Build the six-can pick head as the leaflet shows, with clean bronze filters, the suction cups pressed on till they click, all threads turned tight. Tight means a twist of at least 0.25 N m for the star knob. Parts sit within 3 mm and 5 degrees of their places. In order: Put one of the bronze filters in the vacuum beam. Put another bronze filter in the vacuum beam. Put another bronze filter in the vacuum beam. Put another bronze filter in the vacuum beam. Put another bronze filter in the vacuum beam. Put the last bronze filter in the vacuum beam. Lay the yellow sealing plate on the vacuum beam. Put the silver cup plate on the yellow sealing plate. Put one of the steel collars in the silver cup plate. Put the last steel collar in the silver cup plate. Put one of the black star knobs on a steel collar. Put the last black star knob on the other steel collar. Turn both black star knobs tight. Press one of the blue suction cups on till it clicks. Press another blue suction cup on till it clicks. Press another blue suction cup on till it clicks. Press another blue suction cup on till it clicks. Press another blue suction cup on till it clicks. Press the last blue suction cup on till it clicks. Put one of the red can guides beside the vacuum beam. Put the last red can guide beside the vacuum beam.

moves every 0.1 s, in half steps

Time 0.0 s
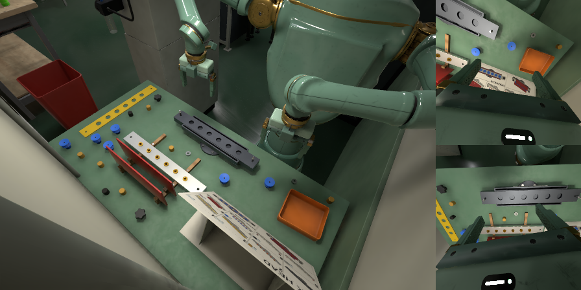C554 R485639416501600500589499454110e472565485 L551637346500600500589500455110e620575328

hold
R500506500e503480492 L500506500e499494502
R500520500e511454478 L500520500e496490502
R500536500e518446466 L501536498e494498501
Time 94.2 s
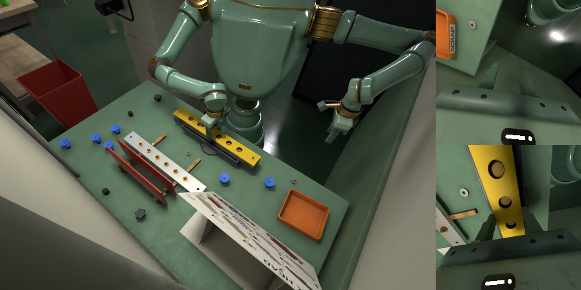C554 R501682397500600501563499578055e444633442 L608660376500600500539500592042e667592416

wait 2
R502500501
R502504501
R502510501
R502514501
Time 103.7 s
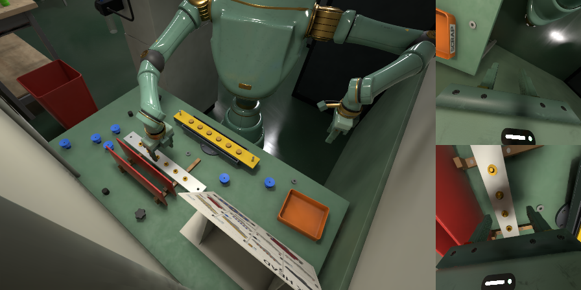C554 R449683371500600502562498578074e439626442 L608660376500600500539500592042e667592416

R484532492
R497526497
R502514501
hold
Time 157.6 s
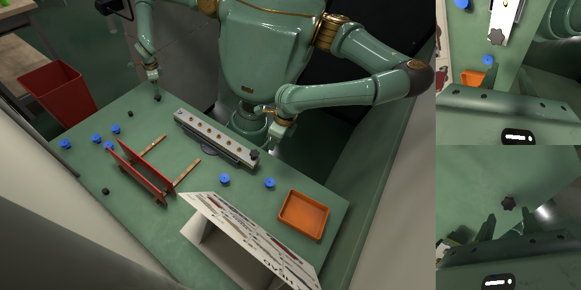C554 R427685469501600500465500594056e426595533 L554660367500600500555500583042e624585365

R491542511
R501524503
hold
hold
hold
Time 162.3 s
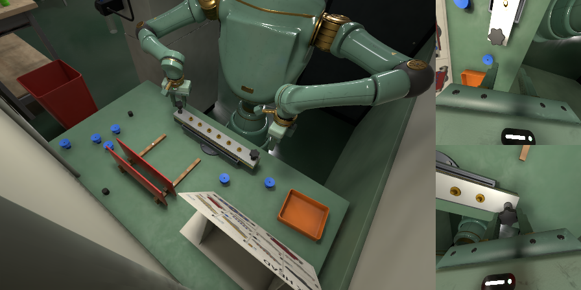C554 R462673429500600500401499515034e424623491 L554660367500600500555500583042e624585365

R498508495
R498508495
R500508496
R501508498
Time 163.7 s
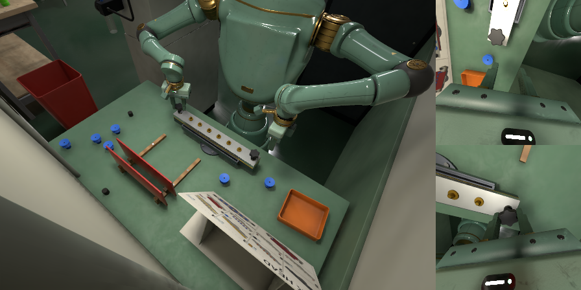C554 R461676428500600502401500515034e425625490 L554660367500600500555500583042e624585365

R501500498515544494500
R501502498506584497500
R501502498501604498500
R501502498501610498500
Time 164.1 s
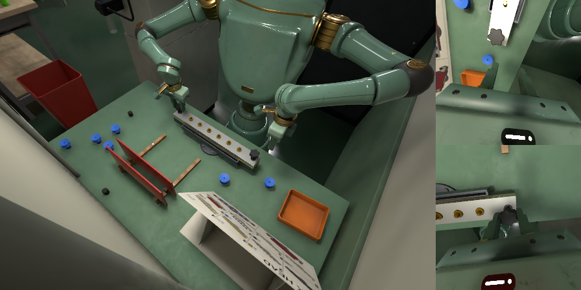C554 R461676428505600507420500560034e424622488 L554660367500600500555500583042e624585365

R501500498501608498500
R501500498498608499500
R501498498498610499500
R501496498498602499500
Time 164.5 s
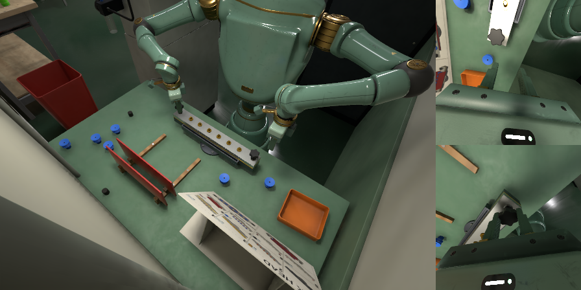C554 R461676428509600502486500599034e423619492 L554660367500600500555500583042e624585365

R501496498498564499500
R501496498498526499500
hold
hold
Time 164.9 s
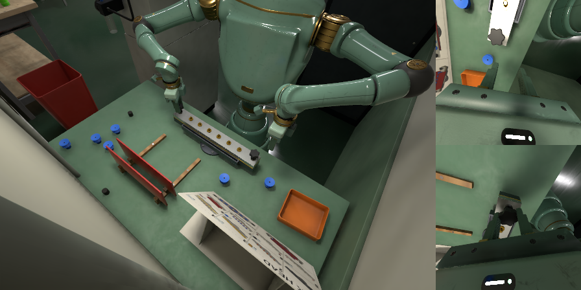C554 R461676428509600499515499599034e422619493 L554660367500600500555500583042e624585365

R500498500500500500500
hold
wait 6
R500500500500500500520 L500500500500500500512
hold
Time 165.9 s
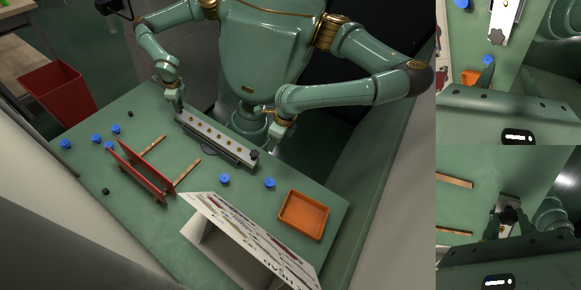C554 R461676428509600499516499599051e422618493 L554660367500600500555500583054e624585365

hold
hold
hold
R502486501498500499500 L499498502500492500500
R502466501 L497500501500478500500
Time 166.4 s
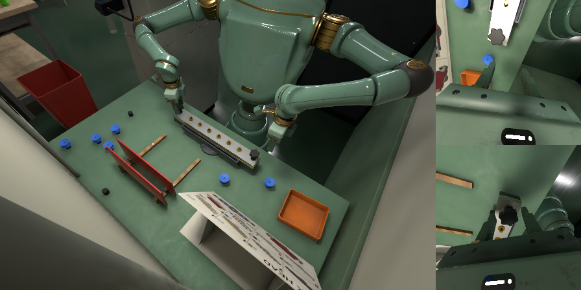C554 R461675428509600499516500599054e422618493 L554660367500600500553500584054e624585365

R502460501498492499500 L496502500500458500500
R500468500497480501500 L493502501500440500500
R500478500496462503500 L491502500500430500500
R500486500496444503500 L489502499500424500500
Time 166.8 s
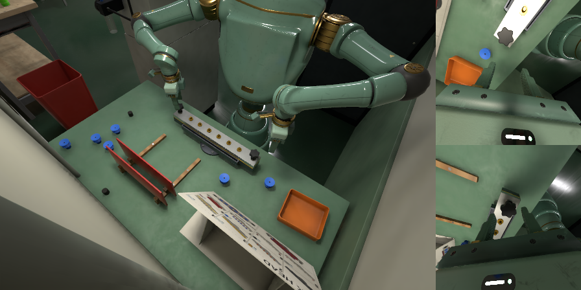C554 R461668428509600498501502600054e421615493 L552660367500600500517500599054e622588365

R502492501495428504500 L489504499500420500500
R502494501495422504500 L489504499500420500500
R502494501495420504500 L488504500499420502500
R502494501495420504500 L489504499499420502500
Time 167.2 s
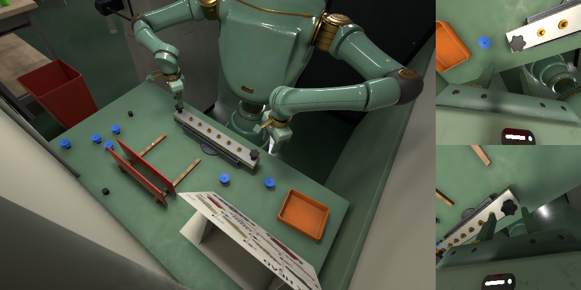C554 R461667428507600499449505586054e422616492 L550661366500600500460500592054e621591364

R502496501496418507500 L489502499500420500500
R500494500497418505500 L489502499500420500500
R500494500497418505500 L491504500500420500500
R500496500497420505500 L488504500500422500500
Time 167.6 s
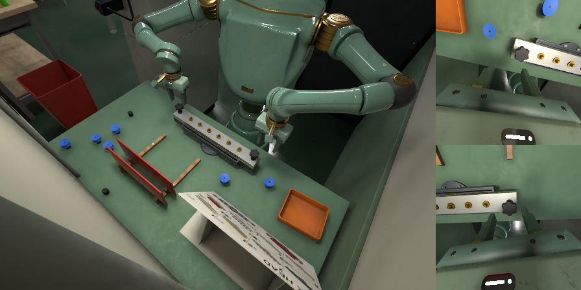C554 R461666428504600499409504542054e422618491 L548662366500600500416500554054e619595364

R502496501498420503500 L488504500500420500500e488512498
R502498501500420504500 L489502499500420500500
R502500501500426504500e506518497 L489502499500422500500
R502504501500436504500 L491504500500420500500
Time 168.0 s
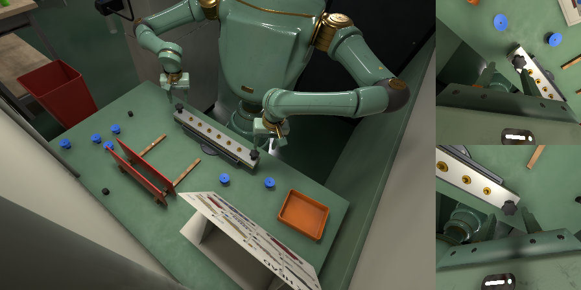C554 R462666428501600499401501486054e423620490 L545663365500600500400500499054e617598363

R500510500499454502500 L491504500499420502500
R500516500499474502500 L489502499499420502500
R502514501500490500500 L489502499500422500500
R502508501500496500500 L489504499502420501500
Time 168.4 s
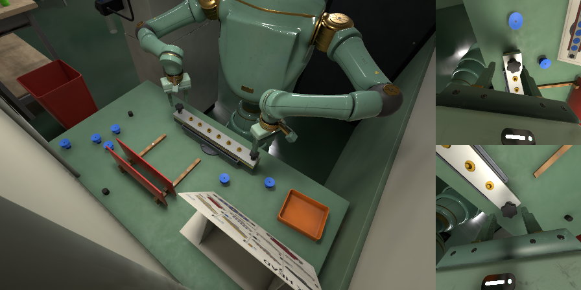C554 R462668428500600499407500464054e424623490 L543664365500600500417500445054e615602363

L488504500500420500500
L490504501500420500500
R499498502 L489504499500420500500
L489504499500422500500
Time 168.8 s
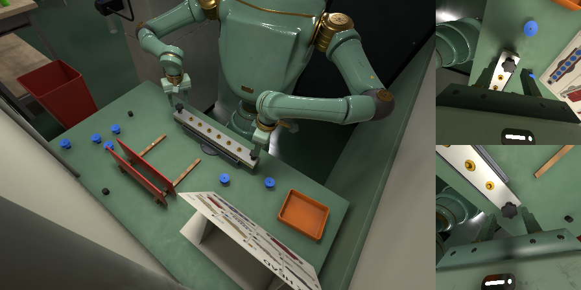C554 R462669428501600499407500463054e424623490 L541664365500600500461500408054e613607363

L491506500500430500500
L491508500500440500500
L496514500500458500500
L497522501500476500500
